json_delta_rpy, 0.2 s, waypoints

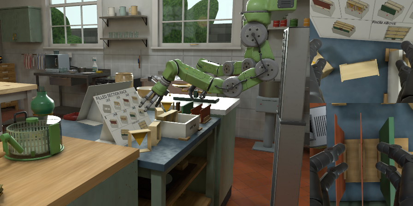R 444 -405 170, 6 47 -88, 99 -14 -1, 50, tips 18 -33 147, 18 33 147, -18 33 147, -18 -33 147. L 604 153 207, 57 -6 -82, -10 -99 0, 126, tips 18 71 147, 18 -71 146, -18 -71 147, -18 71 147. Base. Camera 81 1676 520, 30 -94 -18, -95 -31 0

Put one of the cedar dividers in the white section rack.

{"right": {"position": {"x": -1.0, "y": -0.7, "z": -44.1}, "rotation": {"roll": -0.5, "pitch": -0.3, "yaw": -0.1}, "grip": 0.40, "thumb": {"thumb_x": 0.0, "thumb_y": -0.2, "thumb_z": 0.0}, "index": {"index_x": 0.0, "index_y": 0.1, "index_z": 0.2}, "middle": {"middle_x": 0.0, "middle_y": 0.7, "middle_z": -0.3}, "ring": {"ring_x": 0.0, "ring_y": -0.1, "ring_z": -0.2}}, "left": {"position": {"x": -0.1, "y": 0.1, "z": -0.3}, "rotation": {"roll": 0.0, "pitch": 0.1, "yaw": 0.0}, "thumb": {"thumb_x": 0.0, "thumb_y": -0.1, "thumb_z": 0.0}, "index": {"index_x": 0.0, "index_y": -0.2, "index_z": -0.1}, "middle": {"middle_x": 0.0, "middle_y": -0.1, "middle_z": -0.1}, "ring": {"ring_x": 0.0, "ring_y": 0.1, "ring_z": -0.1}}, "base": {"forward": 0.1, "left": -0.1, "turn_left": 0.0}}
